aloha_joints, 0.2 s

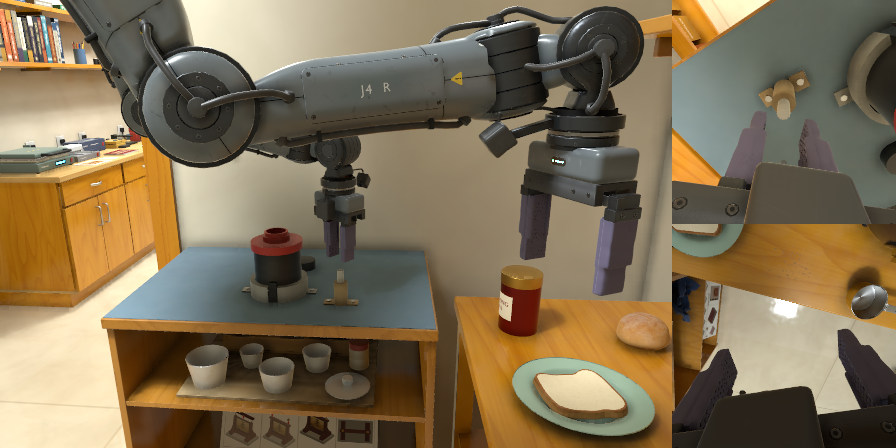R joints 22 8 7 79 23 -103 -32, 538 -384 1108, 0 0 -100, 0 -100 0, 94. L joints 13 2 -16 70 -36 -81 -105, 466 128 961, 0 1 -100, -42 91 0, 32. Torso joints 729. Base. Camera 155 -770 1298, 31 91 -28, 94 -33 -2
[0.232, 0.037, -0.274, 1.228, -0.623, -1.413, -1.835, 0.34, 0.382, 0.144, 0.121, 1.375, 0.408, -1.791, -0.566, 1.00, 0.729, 0.000, 0.000, 0.000]

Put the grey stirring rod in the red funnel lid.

[0.234, 0.040, -0.286, 1.212, -0.593, -1.396, -1.857, 0.34, 0.382, 0.144, 0.122, 1.375, 0.408, -1.791, -0.566, 1.00, 0.729, 0.000, 0.000, 0.000]
